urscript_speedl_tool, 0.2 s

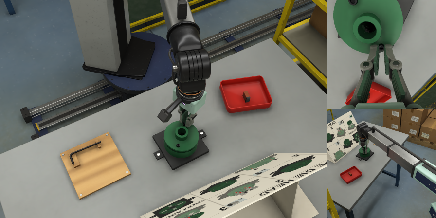R 71 870 557, 0 100 0, -75 0 66, 8. Base. Camera 944, 1 83 56, 100 -1 0

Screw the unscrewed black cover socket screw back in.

speedl(in_tool([0.001, -0.014, 0.000, 0.00, -0.01, 1.95]), a=5)
rq_move(255)
set_base([0.000, 0.000, 0.00])
